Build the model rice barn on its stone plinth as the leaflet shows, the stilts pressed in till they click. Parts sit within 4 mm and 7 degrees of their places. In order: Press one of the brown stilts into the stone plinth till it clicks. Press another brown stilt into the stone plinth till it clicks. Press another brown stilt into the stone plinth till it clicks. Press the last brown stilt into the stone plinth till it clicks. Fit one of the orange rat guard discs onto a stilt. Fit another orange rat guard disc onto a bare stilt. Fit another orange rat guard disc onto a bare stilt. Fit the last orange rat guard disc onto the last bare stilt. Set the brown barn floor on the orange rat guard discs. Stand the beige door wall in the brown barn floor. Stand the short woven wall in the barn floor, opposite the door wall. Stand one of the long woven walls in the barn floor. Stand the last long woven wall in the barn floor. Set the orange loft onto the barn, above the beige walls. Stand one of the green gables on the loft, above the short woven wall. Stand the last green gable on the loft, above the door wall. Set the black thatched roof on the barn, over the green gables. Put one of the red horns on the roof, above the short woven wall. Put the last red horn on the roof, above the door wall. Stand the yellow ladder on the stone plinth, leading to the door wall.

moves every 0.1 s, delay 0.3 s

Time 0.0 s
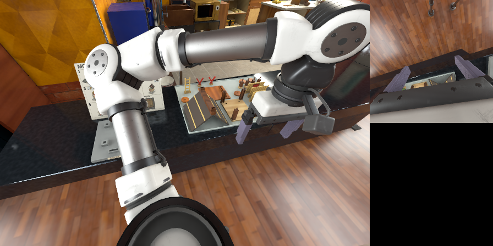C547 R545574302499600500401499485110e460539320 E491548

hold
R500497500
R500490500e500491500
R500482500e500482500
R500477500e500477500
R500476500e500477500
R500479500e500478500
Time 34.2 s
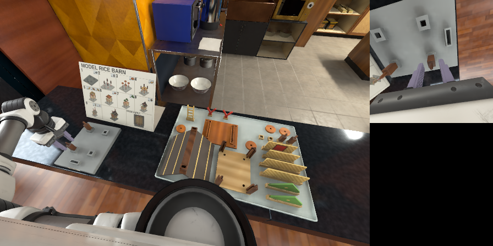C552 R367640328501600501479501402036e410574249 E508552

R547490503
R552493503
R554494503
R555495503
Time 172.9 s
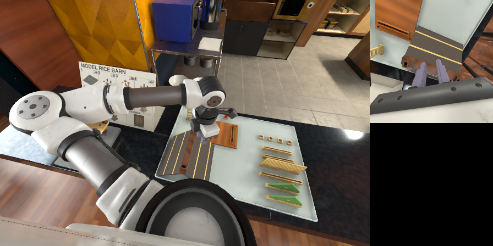C552 R519621320500600500530500404024e434558305 E508552

R555510491500511499500
R555512491500511499500
R555513491500511500500
R554513491500510500500
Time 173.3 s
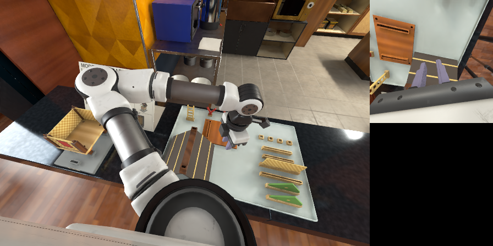C552 R543624316500600500514500401024e457557324 E508552

R554513491500510499500e559512517
R554513491500511499500e557514513
R553513492500511499500
R552514492501510500500
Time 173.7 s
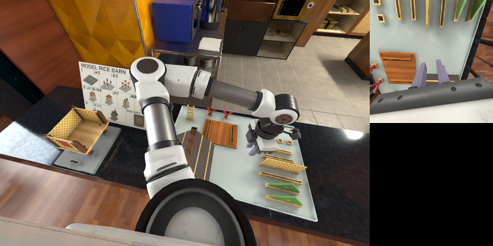C552 R566630313499600500499500400024e483561334 E508552

R550514492501510500500
R543511493500509499500
R532508495500506499500
R519505497500503499500
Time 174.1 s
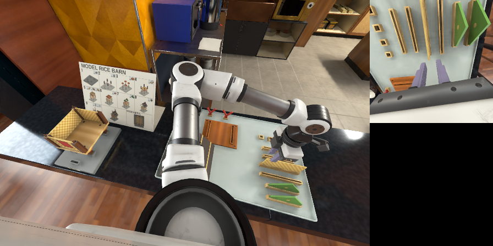C552 R589636309499600500483500401024e507566336 E508552

R508502499
hold
hold
hold
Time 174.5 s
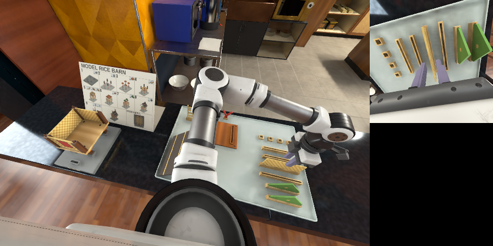C552 R601639307500600500475500403024e516568335 E508552

R501508500500501500500
R501517500
R501522500
R500521500
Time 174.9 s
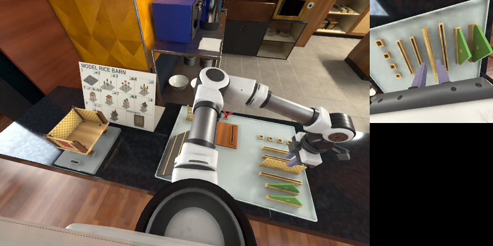C552 R601639307500600500475500403024e517568335 E508552

R500517500
R500513500
R500507500
hold
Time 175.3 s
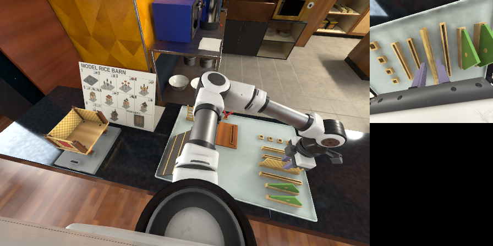C552 R601648307500600500475500403024e518573335 E508552

hold
R500500500500500500476
hold
hold
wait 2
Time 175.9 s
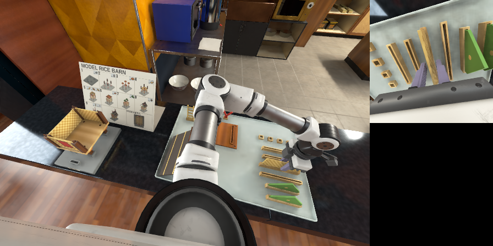C552 R601651307500600500475500403024e518574336 E508552

hold
hold
hold
R500491500
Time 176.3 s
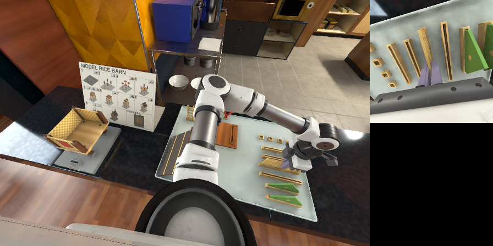C552 R601651307500600500475500403004e518574336 E508552

R499482500
R494472501500499500500
R488467502500497501500
R476465505500494501500
R464468507500492500500
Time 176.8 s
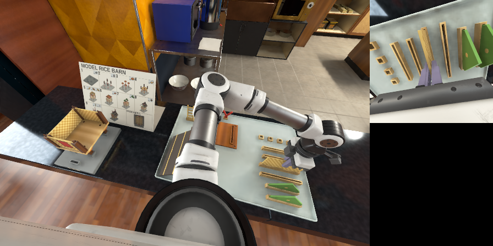C552 R600644307500600500475500403004e516570336 E508552

R456470509500490500500
R453472509499489500500e448486498
R452473509499489500500e447487494
R452473509499489500500e446486490
